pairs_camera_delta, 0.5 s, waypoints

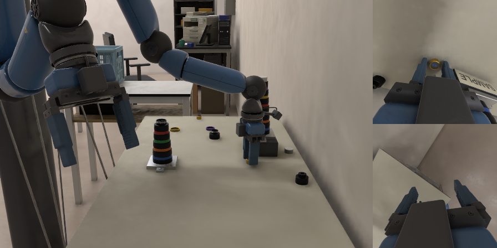R -127 37 569, 29 96 -3, -75 21 -63, 94. L 201 107 1199, 1 95 30, -18 -30 94, 40. Base. Camera 480, -1 -95 -30

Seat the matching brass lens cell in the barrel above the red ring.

L: position x=-1 y=-4 z=-1 rotation rx=-0.3 ry=-0.9 rz=-0.4 grip=-23 | base forward=+0 left=+0 turn_left=+0.0
